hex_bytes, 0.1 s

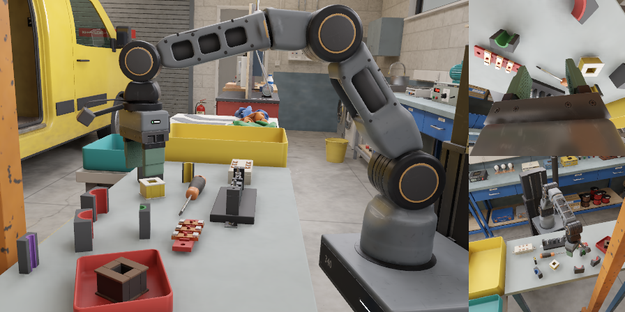R -161 194 751, 1 100 0, -62 1 78, 60. Base. Camera 298, 1 22 97, 100 -4 0

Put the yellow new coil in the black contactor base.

7659007FC7EB7FA8645B6800800800
